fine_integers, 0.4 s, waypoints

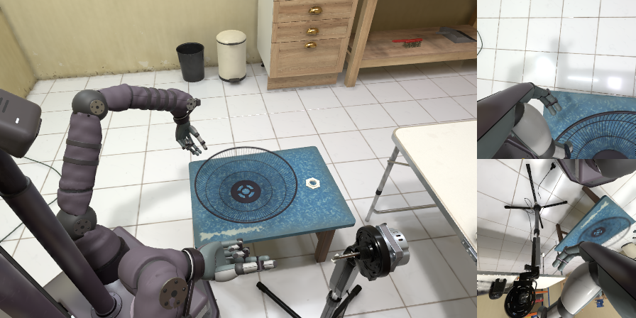R 207 -398 801, 70 -72 0, 36 35 -86, 76, tips 15 -4 140, 24 88 141, 7 88 140, -9 32 70, -22 32 62. L 618 201 508, -1 -74 -67, -3 -67 74, 58, tips 15 -5 140, 23 -79 141, 6 -78 141, -9 -32 70, -22 -32 62. Camera -80 -558 1406, 57 45 -69, 61 -79 -2
20686,-39822,80112,-2185,17558,-14047,7637,1538,-369,13996,2408,8766,14068,678,8770,14040,-899,3243,7002,-2217,3187,6213,61842,20128,50801,23034,-424,40,5837,1480,-520,13970,2349,-7873,14061,621,-7841,14052,-894,-3231,7024,-2178,-3196,6215

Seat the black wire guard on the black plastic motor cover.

20695,-39831,80107,-2174,17549,-14049,7673,1545,-359,13999,2406,8784,14069,683,8729,14042,-890,3230,6977,-2232,3218,6156,61877,18170,47239,23314,-5,50,5838,1482,-617,13969,2350,-7765,14059,623,-7737,14052,-894,-3230,7033,-2173,-3194,6180
